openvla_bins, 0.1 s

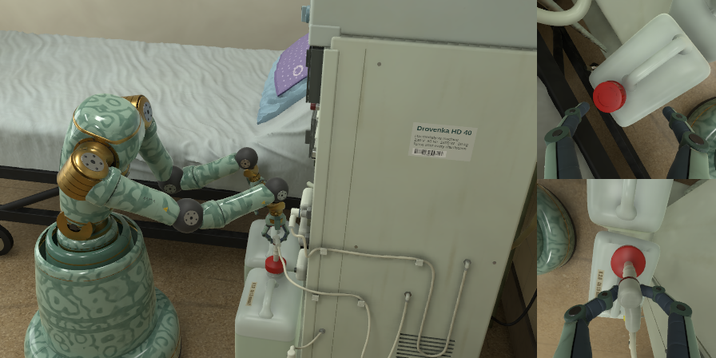R 19 174 1737, -1 85 53, 99 -6 12, 14, tips 0 -9 93, 0 15 93. L -9 79 1931, 32 82 48, -68 55 -49, 72, tips 0 42 96, 0 -41 97. Camera 1441, 3 -85 -53

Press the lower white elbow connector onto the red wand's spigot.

128 128 128 128 128 128 0 128 128 128 128 128 129 128 128 128 128 128 128 220 128 128 128 128 128 128
